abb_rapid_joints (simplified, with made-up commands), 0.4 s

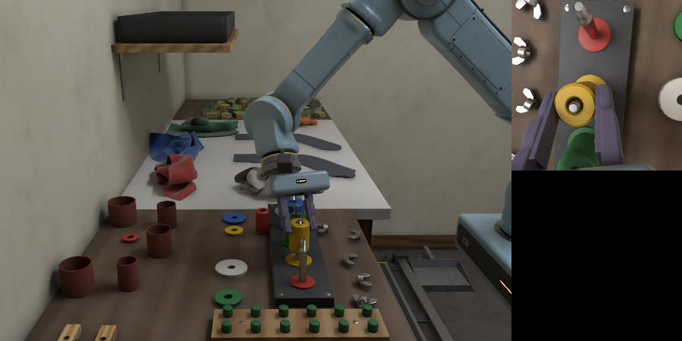R joints -1 41 4 98 21 65 35, 569 136 87, -14 54 -83, 97 25 0, 32. Torso joints 466. Base. Camera 635 911 444, -1 -95 -32, -100 1 0
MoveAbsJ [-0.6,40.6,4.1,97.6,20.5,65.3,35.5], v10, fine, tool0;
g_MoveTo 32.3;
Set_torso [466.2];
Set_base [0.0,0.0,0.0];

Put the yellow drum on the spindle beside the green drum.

MoveAbsJ [-0.5,42.5,4.3,98.2,22.2,62.7,34.6], v60, fine, tool0;
g_MoveTo 22.6;
